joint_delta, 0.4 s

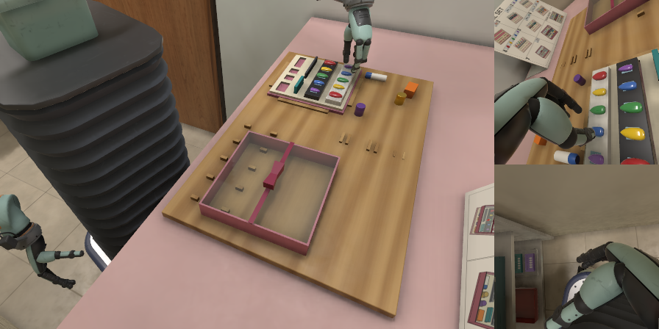R joints -27 13 -19 64 -143 1 -79, 135 -235 552, 67 57 -47, -5 -60 -80, 81, tips 13 -10 103, 18 89 104, 3 90 105. L joints -2 73 -11 92 110 -54 -27, 384 465 874, -4 -1 -100, -83 56 3, 16, tips 13 -19 104, 13 -59 105, 6 -36 63. Torso joints 314. Base. Camera 661 -176 1255, -47 48 -74, 74 68 -2

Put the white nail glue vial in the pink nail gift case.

Rt500500500i500500500m500500500 L697424465203697183192501t500500500i500500499m500500500 B500500500
